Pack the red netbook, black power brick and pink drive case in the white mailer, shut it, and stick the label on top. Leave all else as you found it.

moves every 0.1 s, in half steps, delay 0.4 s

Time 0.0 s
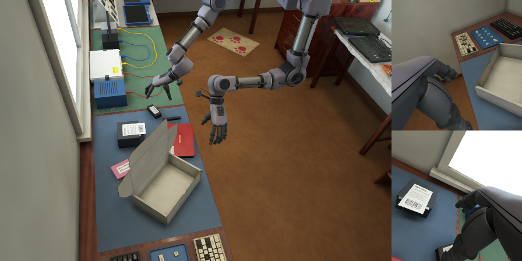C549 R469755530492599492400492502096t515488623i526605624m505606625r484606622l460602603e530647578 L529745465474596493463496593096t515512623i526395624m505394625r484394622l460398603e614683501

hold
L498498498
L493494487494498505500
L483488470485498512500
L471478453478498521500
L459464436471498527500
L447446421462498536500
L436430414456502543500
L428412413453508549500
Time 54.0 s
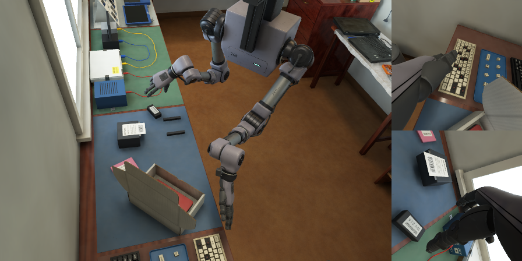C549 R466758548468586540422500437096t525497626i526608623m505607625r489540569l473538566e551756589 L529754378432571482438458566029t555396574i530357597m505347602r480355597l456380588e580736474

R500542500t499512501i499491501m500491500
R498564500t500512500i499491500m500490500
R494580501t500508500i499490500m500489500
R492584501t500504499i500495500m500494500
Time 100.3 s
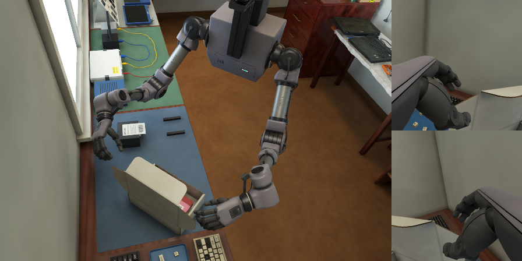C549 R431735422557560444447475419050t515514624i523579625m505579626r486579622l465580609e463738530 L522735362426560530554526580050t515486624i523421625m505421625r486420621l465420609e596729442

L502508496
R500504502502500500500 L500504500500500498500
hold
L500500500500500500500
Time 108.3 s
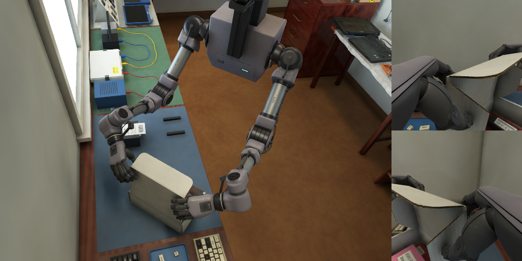C549 R457750413561572466489465407058t516511624i524585626m505584626r486585622l464585610e475740518 L504750383443572539579536550058t517489625i524416625m505416625r486416621l464416610e584734451

R515528525492500499500t500499501i500497500 L515530525495500507500i500501500
R510526521492500499500 L514526519495500507500t500501500
R506524519492500501500 L514524515497500506500i500502500
R504522516492500501500i500497500 L511522511497500506500
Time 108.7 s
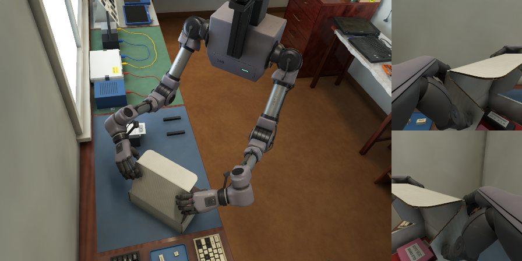C549 R460755419560571463490461409059t516510624i524586625m505584626r486585622l464585610e478745526 L508755390439570537576539551059t516489624i524415625m505416625r486416621l464416610e589742458

R503518512 L509518509t500500499
R503512508498500500500i500498500m500499500r500499500 L505510506498500502500i500502500
Rt500506499i500496500m500498499r500495500l501497500
Rt500509499i500495500m500497499r501494500l501494500 Lt500499501
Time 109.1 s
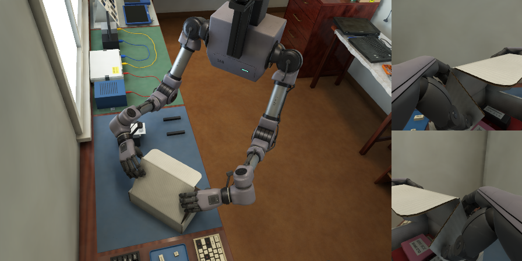C549 R462760423560568459490455411060t516509625i524585625m505584626r486585622l464585610e479748532 L511760394436569534574545549060t515491624i524415625m505416625r486416621l464416610e593745462

Rt500510499i500494500m500496499 Li500502500
Rt501511499i499491500m500495500r500496500l501495499
Rt501504500i499493500r500496500l501496499 L500502502i500502500
Lt501498500
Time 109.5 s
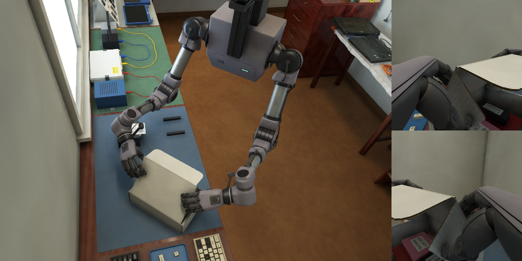C549 R463762425560568457490453412059t515510625i524585625m505583625r486582622l464583610e479749533 L512762395435568533574547549061t515492624i524415625m505416625r486416621l464416610e594746462

Rt500499500i500496500 Lt501497500
R498502502t500499500i500498500m500499500 L500500500
R489498505t501500500i500499500r500500499 L506500495500502502500
R479494508t500501500i500501500m500501500r500501500l500501500 L511500493500504504500t501497500
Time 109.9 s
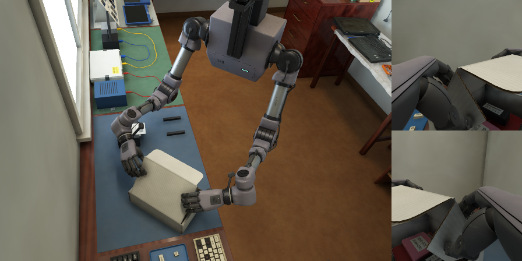C549 R463762425560568457490453412049t515517624i524582626m505580625r487577622l466576609e479749533 L512762395435568534574547549061t515492625i524416625m505416625r486416621l464416610e594746463

R473488511t500501500r500502500 L513502491500506504500t501497500
R471482515t501500500i500501500m500502500l500502500 L513502491502506502500i500501500
R484466522504502496500t500495500i500503500m500503500r500506500l499505500 L510502495t500498500
R501454528511502493500t500491500i501507500m500507500r499510500l498511500
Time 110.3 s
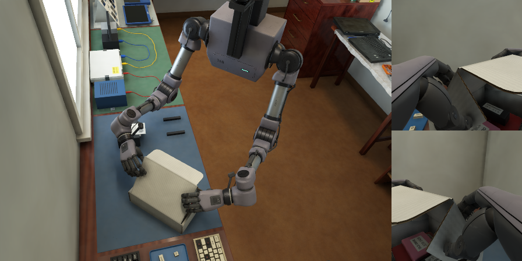C549 R461762425560568458491454412051t515515624i524582626m505580625r487576621l466575609e477748534 L513762394434567534574548548060t515491625i524416625m505416625r486416621l464416610e596745461

R516442534519502490500t500490500i501508500m500508500r499511500l498509501
R524438536523502487500i500505500m500506500 Li500503501
R529450527521502488500t500496500i500501500 Lt500500499
R536470514517500492500i500499500l500502499 Li500504500
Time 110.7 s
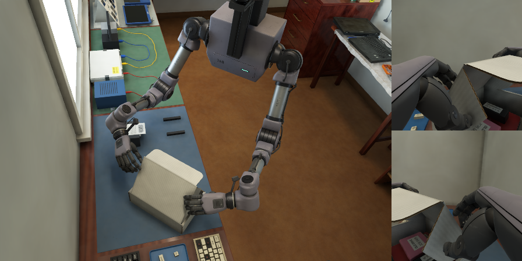C549 R457756429561568459489456411055t515514624i524584626m505583625r486580622l465579609e473748538 L515762392435566537575548546059t515490625i524415625m505416625r486416621l464416610e597744458

R553486492513500494500 Lt500501500i500505500
R565494471510500497500
R570498458508498499500 Lt500501501
R562500459506498499500 Li500505500
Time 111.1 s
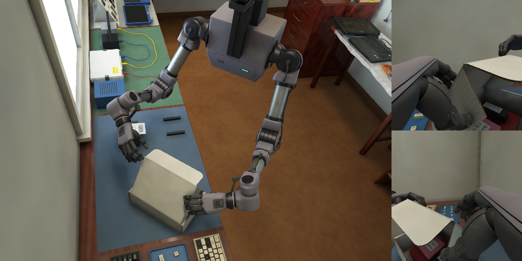C549 R462745436566568468484471406070t515505624i524590626m505589625r485589622l464587610e474748539 L515762392435566537575548546059t515489624i524414626m505416625r486416621l464416610e597744458

R543510473502500500500
R521522492498500500500 Li500505499
R510538499494500501500
R506548499490500501500
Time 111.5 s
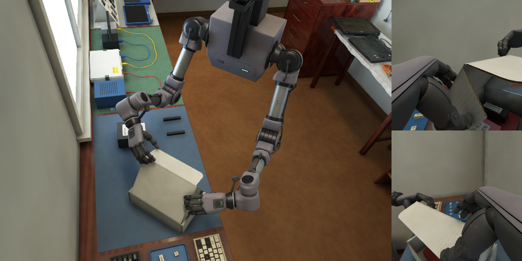C549 R476743430567569473484478404070t515504624i524590626m505589625r485589622l464586610e489750526 L515762392435566537575548546060t515490624i524415626m505416625r486416621l464416610e597744458

R504546496488500503500
R501540492488500503500m500499500 L502498498i500500501
R499534488490500501500l499503499 L506494495i500497501
R498530484492500501500r500499500l499504499 L511490491
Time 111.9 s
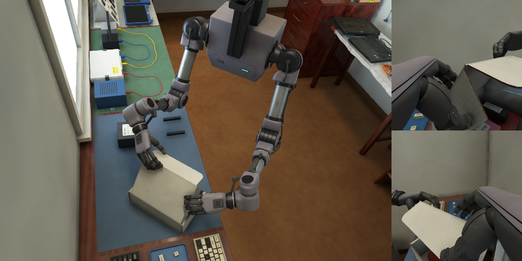C549 R480749427567568472484476404071t515504624i524590626m505590625r485590622l464586610e494751528 L515762393435566537575548546059t515491625i524418625m505416625r486416621l464416610e597744458

R494524485492500501500 L523484485i500498500
R492520485 L530478481
R493520489t499502501m500498500 L532476480
R495520494 L532476482
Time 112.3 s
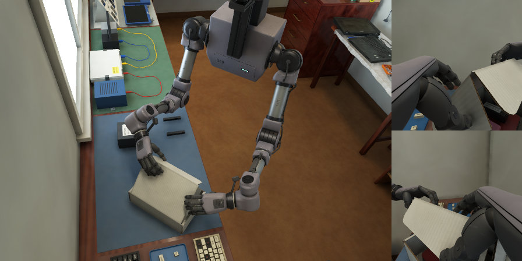C549 R480757425566567466485468406072t515503624i524590626m505590625r485590622l464586610e494752529 L516762392435566537575548546059t515491625i524418626m505416625r486416621l464416610e598743458

R500522500506502499500 L537474488
R503524506512502499500l500499500 L540472494
R505526508510500499500t499511500i500495500m500497500r500498500l501496501 L546468495
R507530509t500524499i499489500m500493500r500496500 L550468497
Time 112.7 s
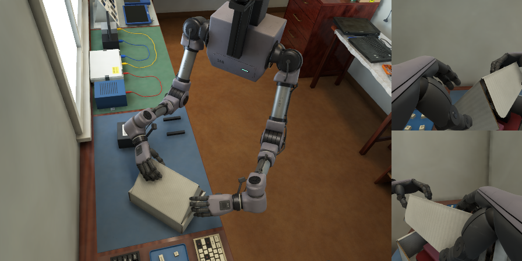C549 R479761422566566464485465407072t516503625i524590626m505590625r485590622l463590609e493752529 L522757388435566537575548546059t515491625i524416626m505416625r486416621l464416610e603742454

R507536513496498500500t501537495i499483499m500488499r501493501 L548470499
R508542517492498501500t501530495i499486499m500489499r500494501 L544472501
R508544517494498499500t500513498i499491500m500492500r500495501 L532480500
R508542517496496496500t499496501i500495500m500494500r500497501l501497501 L520488502
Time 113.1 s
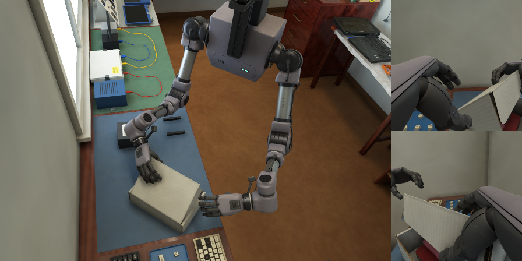C549 R479764423566567466484468406070t516505625i524588626m505591625r485593621l463589609e495752529 L531751386435566537575548546059t515491625i524416626m505416625r486416621l464416610e611741453

R506540515500494496500t499489502i500498500m500495500 L510494501
R504534514504494496500t499489501i500501500m500496500r500498500 L504498502
R503528512506494495500t498492500i500502500m500497500r500498500l501495502
R503522510t498495500i500503500m500498500r500499500l500502499
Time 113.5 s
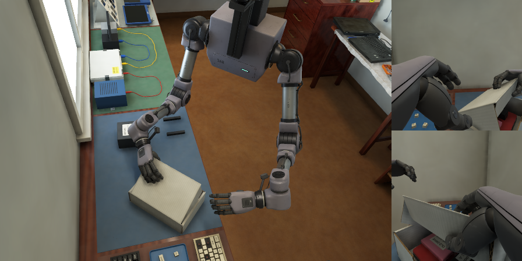C549 R481769425563565457484457411047t517526623i524586626m505591625r485593621l463591608e496755536 L539745386435566537575548546059t515491625i524416626m505416625r486416621l464416610e619739452

R501516506508494495500t498497500i500503500m500499500r500498501
R500512504t498499500m500501500l500499501
Rt498500500i500502500r500498501
Ri500501500m500499500r500499500l500499501
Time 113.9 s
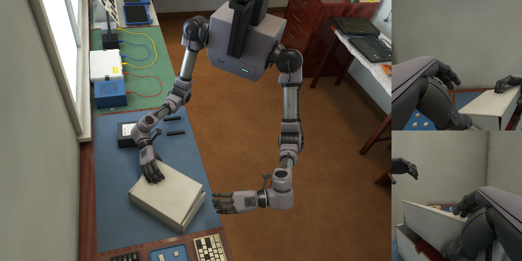C549 R482773427563563454485452413065t517509625i524587626m505590625r485595621l462594607e497756538 L540745386435566537575548546059t515491625i524416626m505416625r486416621l464416610e619739452

Rt499507500i500498500m500497500l500501500
Rt499512500i500495500m500496500r500498500
Rt499518500i499492500m500495500r500496501l500499501
R503502506504500502500t499513500i500496500l500499500
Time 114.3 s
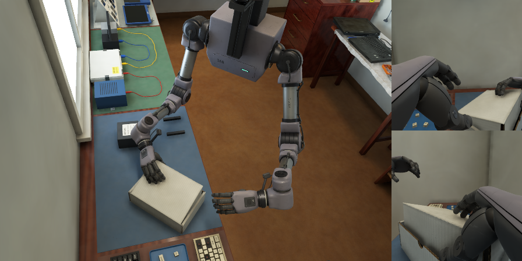C549 R482774428564563456486453413072t517503625i524589626m505591625r485597621l462596606e496755539 L540745386435566537575548546059t515491625i524416626m505416625r486416621l464416610e619739452

R505502511507502505500t499508500i500498500m500494500r500497501l501500500
R510500519509504507500t499502500i500502500r500498501l500498501
R513500525509504507500i500500499m500493500r500499500l500498501
R513502527509502505500
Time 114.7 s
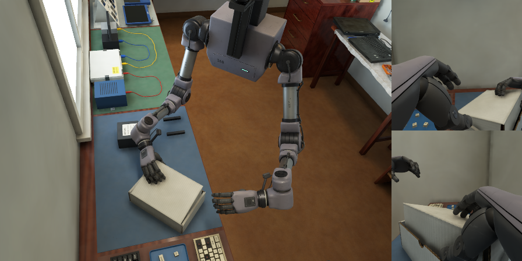C549 R482774428564563456485454412063t516510625i524583626m505591625r485597621l461597606e497756539 L540745386435566537575548546059t515491625i524416626m505416625r486416621l464416610e619739452

R511506525508500501500t500499500i500501500m500495500
R510508521508500499500t500493500i501505501m500501500r501492500l501494502
R512512519510500497500t500492500i501506501m500502500r501493500l501494502
Rl501493502
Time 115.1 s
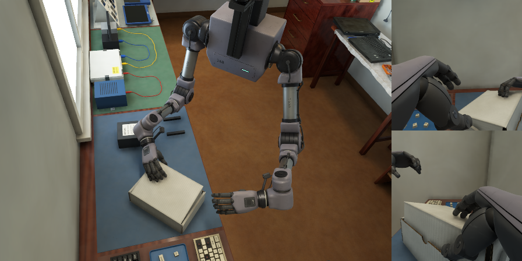C549 R484774432558569457485457411058t515512625i524583625m505588626r485597622l462595607e502757542 L540745386435566537575548546059t515491625i524416626m505416625r486416621l464416610e619739452

R503506506r500496500l501494502
Rl502493502 L500500500
R500500500500500500500
Rl501493502
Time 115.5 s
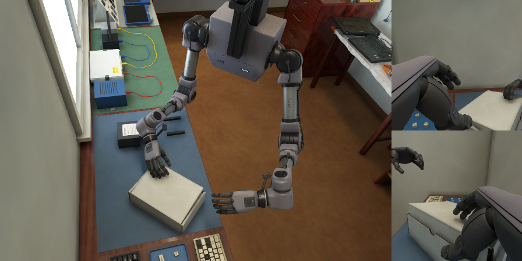C549 R486775436559571460485461409067t515506625i524588626m505588626r485591621l463592608e505758544 L540745386435566537575548546059t515491625i524416626m505416625r486416621l464416610e619739452

Rr500501500
hold
hold
R503506506504500498500l501497501
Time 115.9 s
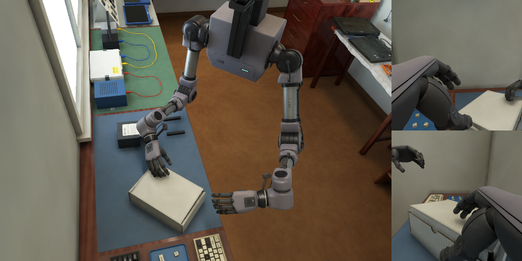C549 R486775436558571460485461409069t515505625i524589626m505589626r486588621l463587609e504758544 L540745386435566537575548546059t515491625i524416626m505416625r486416621l464416610e619739452

R505510508506500497500l500498501
R507516509508500497500l500499500
R507518511508500497500l500499500
R507518511508500497500l500501500
R505514508l499503499
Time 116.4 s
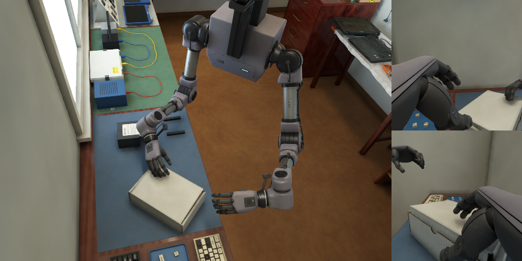C549 R486776436559571461485462409069t515505625i524589626m505589626r485589621l464587610e505758545 L540745386435566537575548546059t515491625i524416626m505416625r486416621l464416610e619739452

R502508504504500500500l499503499
R502504502l500502499
hold
Rl500502499
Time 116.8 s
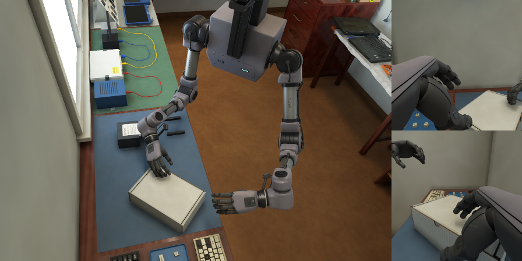C549 R488779438560572465485467407069t515505625i524589626m505589626r485589621l464586610e506758545 L540745386435566537575548546059t515491625i524416626m505416625r486416621l464416610e619739452

R502500502l499503499
R503486510
R504468518l499503499
R505450524l500502499
R503442524500502500500l500501500
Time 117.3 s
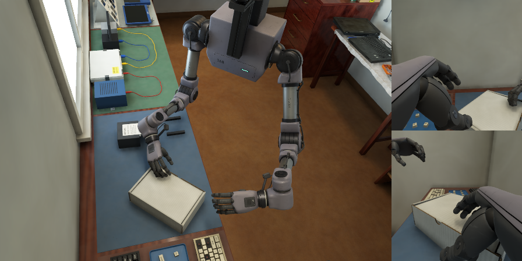C549 R488779438559573465485467407069t515505625i524589626m505589626r485589621l463588609e506758545 L540745386435566537575548546059t515491625i524416626m505416625r486416621l464416610e619739452

R486442504502508500500
R465452476502516502500
R450464445502522502500
R444474428502526500500
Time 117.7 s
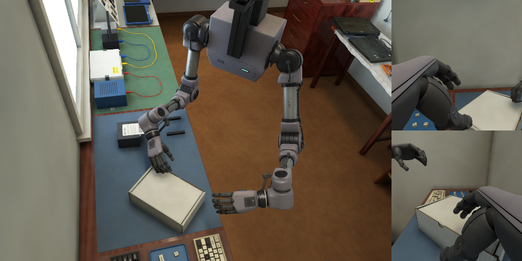C549 R489771443559573465485468407069t515505625i524589626m505589626r485589621l463588609e508759549 L540745386435566537575548546059t515491625i524416626m505416625r486416621l464416610e619739452

R447478421500526498500
R449476419496526498500
R450474415494528499500
R454472414494530499500
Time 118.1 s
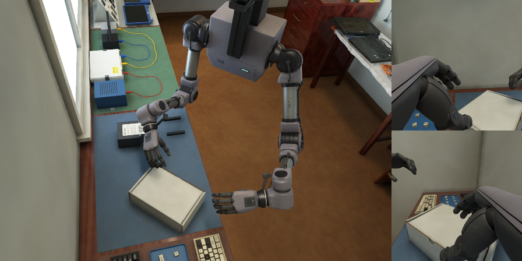C549 R480762435554574459472470409069t515505625i524589626m505589626r485589621l463590609e505757539 L540745386435566537575548546059t515491625i524416626m505416625r486416621l464416610e619739452

R456470414494530499500
R454470414494532499500
R452472415492534501500
R455474418494536503500
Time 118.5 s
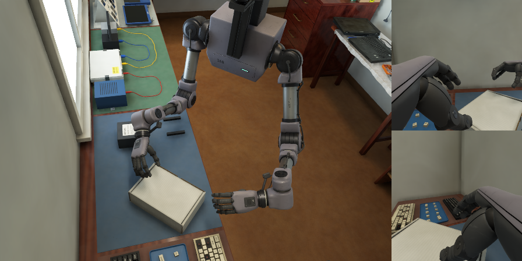C549 R469757418546571447455468417069t515505625i524589626m505589626r485589621l463590609e503752525 L540745386435566537575548546059t515491625i524416626m505416625r486416621l464416610e619739452

R461478418496536504500
R467480417496534504500
R478484430496528504500
R490490449496520504500
